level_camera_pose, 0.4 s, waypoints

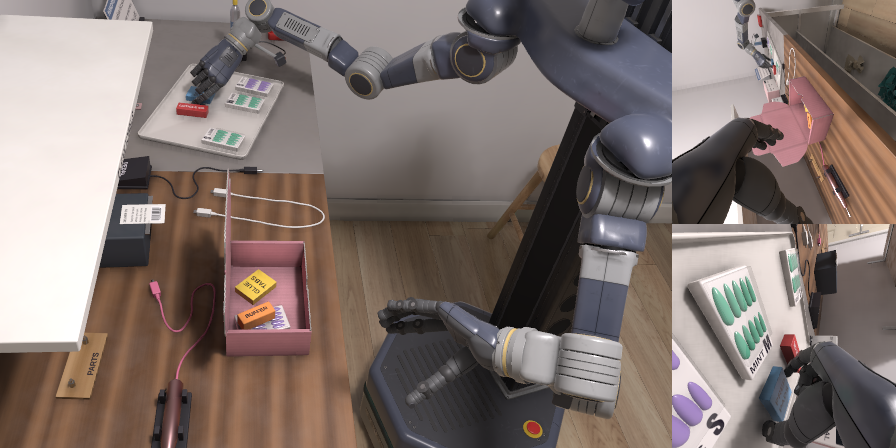R -241 887 1379, -64 77 9, -14 0 -99, 40, tips 15 9 124, 15 85 125, 6 44 74, -10 40 66, -22 39 60. L 159 720 517, -83 53 -15, 17 0 -98, 96, tips 15 12 123, 21 -106 124, 4 -106 125, -13 -107 122, -28 -104 102. Base. Camera 904, 7 68 73, 100 -10 0
R440722595436577509486500401040t500500500i500500500m500500500r500500500l500500500 L540680379417553485517500402096t500500500i500500500m500500500r500500500l500500500 B500500500

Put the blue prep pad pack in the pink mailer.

R440722595437577509486500401030t501507500i500492500r500500499l501500500
